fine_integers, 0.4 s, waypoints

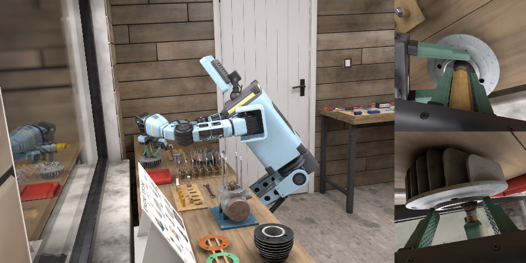R 672 117 63, 29 80 -53, -94 35 0, 68. L 664 132 89, -4 -23 -97, 35 91 -23, 25. Base. Camera 50 2115 672, 16 -96 -23, -99 -15 -6
67184,11695,6283,-12625,18162,7055,6848,66428,13183,8893,-5653,-30681,3665,2499,0,0,0

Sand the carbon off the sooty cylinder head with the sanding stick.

67233,11644,4947,-12762,18380,6957,5876,69108,11609,8508,-5685,-30388,3632,44,2,1,4
